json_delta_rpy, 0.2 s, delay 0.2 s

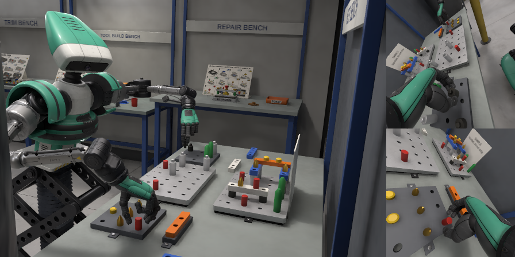R 552 -401 27, -1 0 -100, 79 61 -1, 32, tips 15 24 124, 24 71 125, 6 71 125, -10 40 66, -21 39 60. L 456 264 63, 1 0 -100, -39 92 0, 18, tips 15 -30 124, 24 -62 125, 6 -63 125, -10 -40 60, -21 -40 54. Base. Camera 953 -1227 504, -29 93 -24, 95 30 4

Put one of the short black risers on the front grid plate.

{"left": {"position": {"x": -1.8, "y": -47.6, "z": 3.5}, "rotation": {"roll": -0.4, "pitch": -0.1, "yaw": 2.1}, "grip": 0.03, "ring": {"ring_x": -0.4, "ring_y": -0.8, "ring_z": -1.0}, "little": {"little_x": -0.4, "little_y": -1.0, "little_z": -0.9}}}
